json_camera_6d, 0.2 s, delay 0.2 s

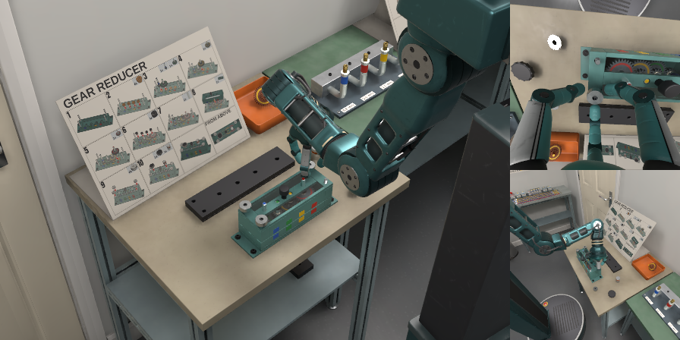R 124 -14 1634, 1 71 70, -97 18 -17, 36, tips 0 -27 152, 23 13 152, -23 13 152. Base. Camera 1243, -1 -71 -71
{"arm": {"position": [0.124, -0.014, 1.634], "rotation": [0.247, 0.682, -0.689, -0.969, 0.178, -0.170], "gripper": 0.036, "thumb": [0.000, -0.027, 0.152], "index": [0.023, 0.013, 0.152], "middle": [-0.023, 0.013, 0.152]}, "base": [0.000, 0.000, 0.000]}

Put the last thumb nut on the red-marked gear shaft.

{"arm": {"position": [0.144, -0.027, 1.619], "rotation": [0.424, 0.634, -0.647, -0.905, 0.308, -0.292], "gripper": 0.036, "thumb": [0.000, -0.026, 0.152], "index": [0.023, 0.013, 0.152], "middle": [-0.022, 0.013, 0.152]}, "base": [0.000, 0.000, 0.000]}
